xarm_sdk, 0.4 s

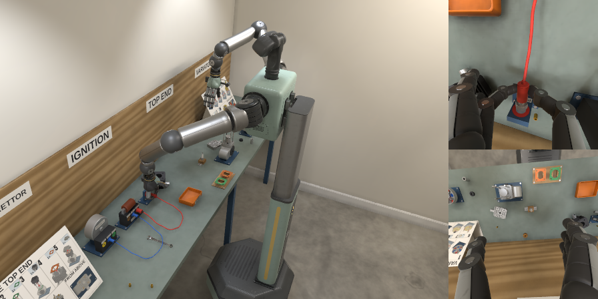R 428 -225 427, 0 0 -100, 0 100 0, 126, tips 0 -75 145, 23 74 147, 0 74 147, -23 74 147. L 522 302 55, 3 -25 -97, 0 97 -25, 11, tips 0 15 142, 23 -80 145, 0 -14 146, -23 -78 145. Base. Camera -345 1626 1362, 29 -79 -54, -92 -39 7
right.set_servo_cartesian([427.8, -224.5, 427.3, 180.0, 0.0, 180.0])
right.set_gripper_position(850)
right.move_thumb(0.0, -75.3, 145.1)
right.move_index(23.0, 73.6, 146.7)
right.move_middle(0.0, 73.6, 146.7)
right.move_ring(-23.0, 73.6, 146.7)
left.set_servo_cartesian([522.3, 301.8, 54.9, -165.5, 1.7, -179.5])
left.set_gripper_position(77)
left.move_thumb(0.0, 14.9, 142.5)
left.move_index(23.0, -79.9, 144.6)
left.move_middle(0.0, -14.2, 145.6)
left.move_ring(-23.0, -77.6, 145.1)
base.move(0.0, 0.0, 0.0)

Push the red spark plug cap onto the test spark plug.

right.set_servo_cartesian([430.9, -224.3, 426.2, 180.0, -0.1, 180.0])
left.set_servo_cartesian([516.4, 301.6, 55.8, -165.4, 2.9, -179.1])
left.set_gripper_position(0)
left.move_thumb(0.0, -21.0, 118.6)
left.move_index(23.0, -79.5, 144.8)
left.move_middle(0.0, 38.8, 98.6)
left.move_ring(-23.0, -77.7, 145.0)
base.move(0.4, 0.0, -0.1)
